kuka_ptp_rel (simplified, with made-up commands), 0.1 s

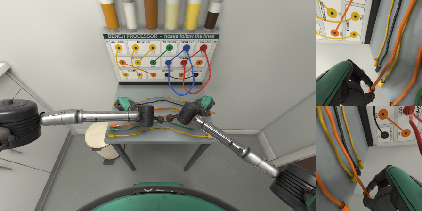R joints 21 29 -50 104 -26 -98 37, 451 -235 56, -3 -69 -72, 99 -13 8, 1, tips 13 36 124, 16 59 126, 7 45 63, -10 43 56, -22 42 51. L joints 61 29 -98 101 10 -110 71, 440 180 59, -4 70 -71, -99 -14 -9, 1, tips 10 -36 124, 17 -58 126, 6 -45 62, -10 -43 56, -22 -42 51. Torso joints 311. Base. Head 0 50. Camera 103 0 578, 59 0 -80, 0 -100 0

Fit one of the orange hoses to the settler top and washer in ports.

R: PTP_REL {A1 -0.88, A2 2.67, A3 1.89, A4 4.55, A5 3.36, A6 1.67, A7 -1.55}
R: GRIP(0.0)
L: PTP_REL {A1 1.55, A2 2.49, A3 0.02, A4 4.25, A5 0.06, A6 1.81, A7 -1.56}
L: GRIP(0.0)
